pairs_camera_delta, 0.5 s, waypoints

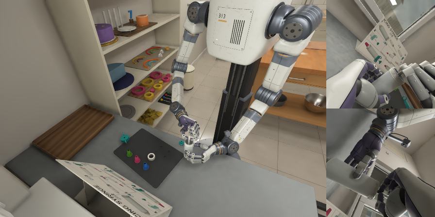R 125 156 789, -30 67 -68, 95 11 -30, 0, tips 17 39 105, 19 54 108, 6 45 63, -10 44 56, -22 42 51. L 131 208 843, -93 -19 32, 37 -59 72, 36, tips 15 -20 124, 21 -72 125, 4 -72 125, -13 -72 121, -28 -69 109. Camera 787, -6 -77 -64

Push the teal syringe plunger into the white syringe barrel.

R: position x=+1 y=-1 z=-2 rotation rx=+0.0 ry=+0.1 rz=-0.1 grip=+1 thumb thumb_x=+0 thumb_y=-5 thumb_z=+0 index index_x=-1 index_y=+4 index_z=-1 middle middle_x=+0 middle_y=+0 middle_z=+0 ring ring_x=+0 ring_y=-1 ring_z=+0 little little_x=+1 little_y=-1 little_z=+0 | L: position x=+1 y=+2 z=+2 rotation rx=+0.2 ry=+0.1 rz=-0.3 grip=-15 thumb thumb_x=-1 thumb_y=-31 thumb_z=-10 index index_x=-1 index_y=+18 index_z=-4 middle middle_x=+0 middle_y=+10 middle_z=-3 ring ring_x=+0 ring_y=+5 ring_z=-1 little little_x=+0 little_y=+2 little_z=+0
